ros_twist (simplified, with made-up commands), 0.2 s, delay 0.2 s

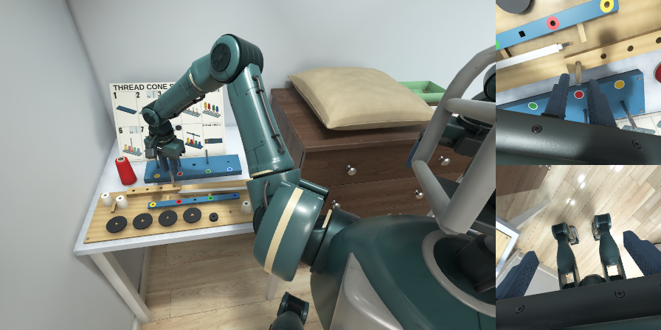R 352 -21 1063, 0 0 -100, 0 -100 0, 110. L 181 663 867, 0 0 -100, -18 98 0, 24. Base. Camera -216 168 1417, 66 35 -66, 50 -87 4

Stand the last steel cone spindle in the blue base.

right_twist: {linear: {x: 0.000, y: 0.000, z: 0.000}, angular: {x: 0.00, y: 0.00, z: 0.00}}
right_gripper: {position: 0.110}
left_twist: {linear: {x: 0.000, y: 0.000, z: -0.048}, angular: {x: 0.00, y: 0.00, z: 0.00}}
left_gripper: {position: 0.024}
cmd_vel: {linear: {x: 0.000, y: 0.000}, angular: {z: 0.00}}
